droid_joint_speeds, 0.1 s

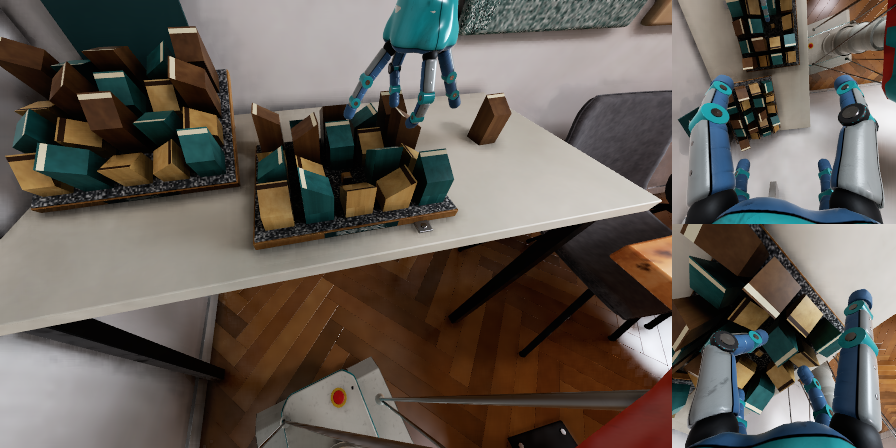R joints 57 58 -59 110 -103 90 72, 429 -256 136, 1 0 -100, -98 19 -1, 50, tips 0 -32 123, 85 0 118, 0 32 123, -82 0 119. L joints 129 26 -84 53 -53 106 -95, 449 15 516, 0 0 -100, -89 -45 0, 126, tips 0 73 123, 73 0 123, 0 -73 123, -73 0 123. Torso joints 493. Base. Head -23 50. Camera 148 -29 282, 59 -25 -77, -39 -92 0

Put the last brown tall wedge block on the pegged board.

[-0.20, 0.55, 0.16, -0.25, 0.18, -0.19, -0.89, 0.58, 0.000, 0.000, 0.000, 0.000, 0.000, 0.000, 0.000, 0.000, 0.000, -0.019, 0.000, -0.021, -0.01, 0.02, 0.00, 0.02, 0.00, -0.01, 0.00, 0.00, 0.000, 0.000, 0.000, 0.000, 0.000, 0.000, 0.000, 0.000, 0.000, 0.000, 0.000, 0.000, 0.000, 0.000, 0.000, 0.00, 0.00, 0.00]
